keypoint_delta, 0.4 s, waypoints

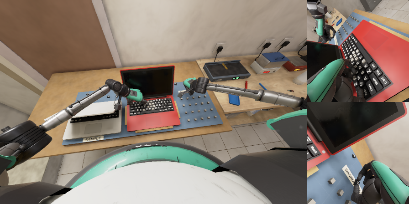R 236 557 438, 31 94 12, -33 -1 94, 5, tips 18 31 107, 19 59 108, 6 44 67, -10 41 60, -22 40 55. L -107 578 346, -13 99 11, -99 -11 -12, 27, tips 16 -18 106, 16 -75 107, 7 -43 74, -10 -41 66, -21 -39 59. Base. Head -7 58. Camera 1465, 0 85 53, 100 0 0

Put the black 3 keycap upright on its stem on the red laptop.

R469486450493499527485499512t499503498i501496497m500500499r500501499l500500499 L467440504497500465499501494t499501500i499498501m500500499r500500500l500500499 B500500500 E500500
